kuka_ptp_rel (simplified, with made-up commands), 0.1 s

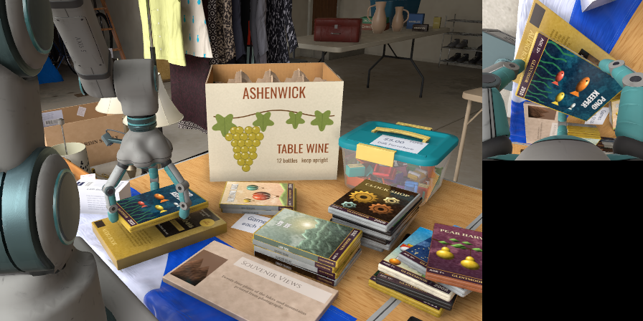R joints -56 12 25 99 0 44 61, 358 371 84, 0 0 -100, 100 -9 0, 152, tips 0 -86 180, 74 42 180, -75 42 179. Camera -41 -441 548, 58 72 -38, 77 -64 -2

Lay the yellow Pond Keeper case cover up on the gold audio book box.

PTP_REL {A1 -0.32, A2 0.55, A3 0.20, A4 -0.29, A5 -0.16, A6 -0.36, A7 0.94}
GRIP(137.8)
